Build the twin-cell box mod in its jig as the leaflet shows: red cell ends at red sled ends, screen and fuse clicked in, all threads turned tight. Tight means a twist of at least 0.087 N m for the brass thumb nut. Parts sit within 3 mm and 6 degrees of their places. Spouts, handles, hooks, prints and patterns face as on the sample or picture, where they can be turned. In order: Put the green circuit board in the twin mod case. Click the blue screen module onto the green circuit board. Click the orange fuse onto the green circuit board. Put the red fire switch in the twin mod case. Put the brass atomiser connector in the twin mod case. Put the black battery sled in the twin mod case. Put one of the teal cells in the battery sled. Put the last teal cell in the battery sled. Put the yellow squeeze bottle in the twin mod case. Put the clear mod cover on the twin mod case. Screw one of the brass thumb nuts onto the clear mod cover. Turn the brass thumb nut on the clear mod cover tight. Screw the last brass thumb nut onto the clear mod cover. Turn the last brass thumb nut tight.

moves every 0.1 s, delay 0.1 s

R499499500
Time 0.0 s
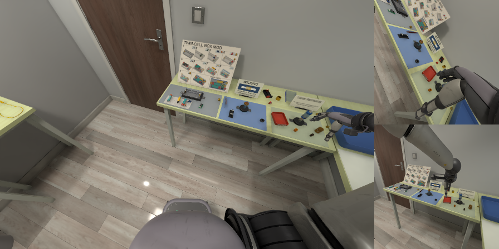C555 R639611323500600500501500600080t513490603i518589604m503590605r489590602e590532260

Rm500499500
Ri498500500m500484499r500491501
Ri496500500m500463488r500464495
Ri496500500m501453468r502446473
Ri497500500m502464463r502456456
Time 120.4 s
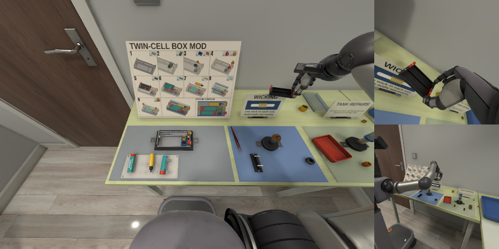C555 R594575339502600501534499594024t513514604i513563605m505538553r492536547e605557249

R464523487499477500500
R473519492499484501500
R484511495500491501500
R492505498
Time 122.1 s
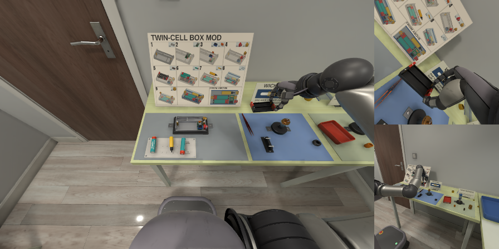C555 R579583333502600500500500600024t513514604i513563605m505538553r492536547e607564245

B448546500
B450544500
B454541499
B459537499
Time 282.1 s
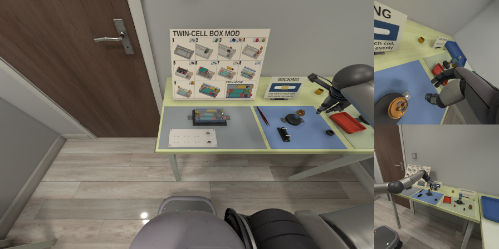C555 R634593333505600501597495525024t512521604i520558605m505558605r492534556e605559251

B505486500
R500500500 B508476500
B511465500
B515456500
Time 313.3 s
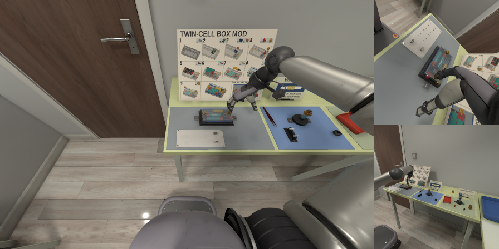C555 R556596338534594495407534513080t513493604i520585605m505586605r492534555e592544271

R493500521500427500500
R488500519501427500500
R484500516501427500500
R481499513501427500500e473503524
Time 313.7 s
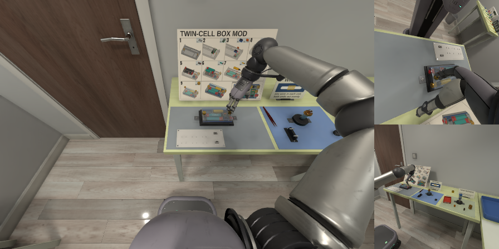C555 R553596346526594522429534438080t513493604i520585605m505586605r492534555e583546283

R479499509500428500500e476503520
R478499504500428500500e482501513
R479499500500432500500e487498508
R484499498500451500500
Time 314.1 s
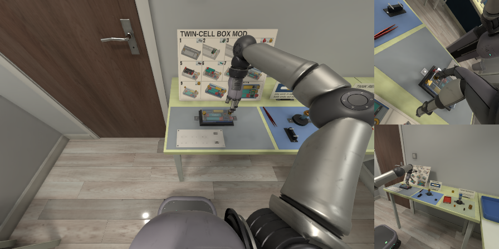C555 R546596350500594534501534406080t513493604i520585605m505586605r492534555e574546290

hold
R496499499500492500500
R499499500
hold
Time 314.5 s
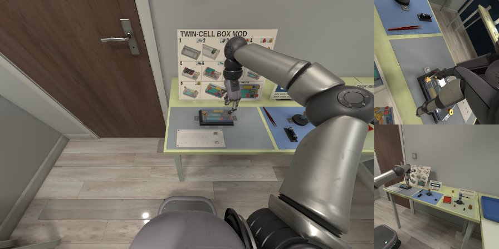C555 R542596349489594532531534411080t513493604i520585605m505586605r492534555e572546291

hold
R499503499
R500506499501504500500
R507506499501524500500
R514504500500547500500
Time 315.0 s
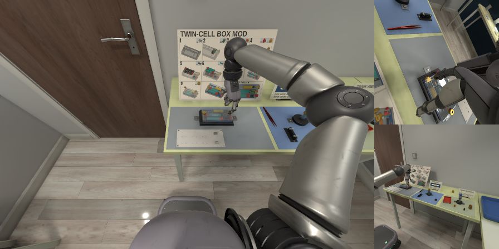C555 R543597349489594532529534411079t513493604i520585605m505585605r492534555e573546292

R519503499500565500500e513505493
R521503497500572500500e519504488
R520503492501573500500m500503501e526503481
R518503488500573500500e529500476
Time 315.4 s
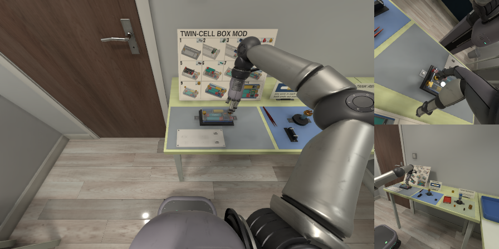C555 R550597349513594531462534414079t513493604i520585605m505584605r492534555e576547290

R515503484500573499500e531498470
R512504481500574499500e531496466
R507504479500574499500m501503500e530496463
R503504477500573499500e528497462
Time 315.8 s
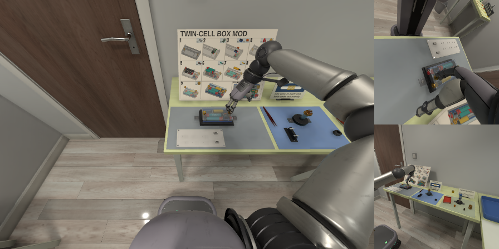C555 R555596343532594511410534472080t513493604i520585605m505586605r492534555e586546281

R497504478499573500500
R493504478499573500500m501501501
R488504480499573500500
R484504483499573499500e502485480
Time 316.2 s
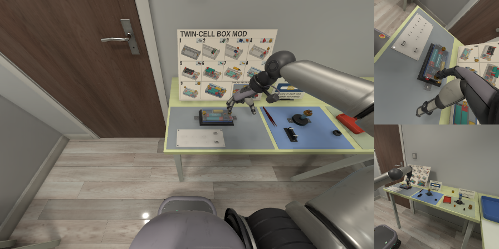C555 R554597335528594483420533550080t513493604i520585605m505587605r492534555e594544268

R481504487498573500500
R479504491498573500500m500499501
R478504496498573500500e474466505
R477504500498573500500e465463512
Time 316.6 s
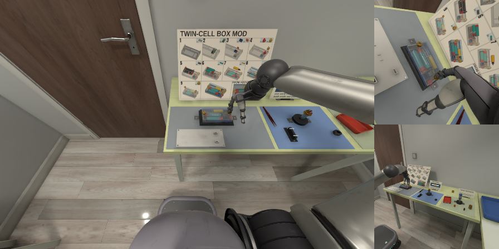C555 R547597330505594467485533593080t513493604i520585605m505587605r492534555e593537263

R478504505498574500500e457465518
R480504509499574500500e452469522
R483504513499574500500m500499502e450476526
R486504516499573500500e450483528
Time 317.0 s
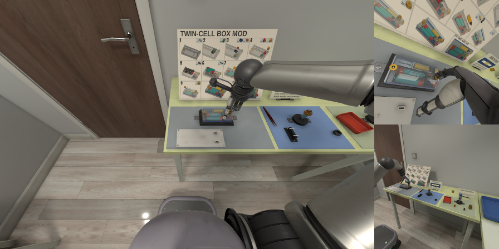C555 R539596333478594475561533572080t513493604i520585605m506587605r492534555e580525267

R490504519499573501500m499499501e453491529
R494505520499573501500e457498529
R499505521499574502500e464505528
R502504520500570502500e471509525
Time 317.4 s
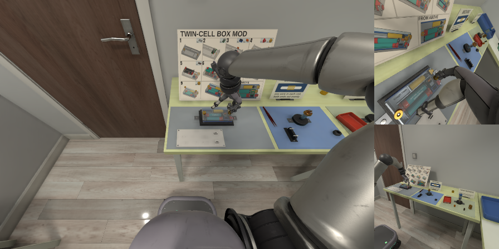C555 R536597340467594500594533501079t513493604i520585605m506585606r492534555e564520276

R502500514500550501500e482508517
R500497506500522501500
R496496495500485501500
R494497486500455501500e519493484
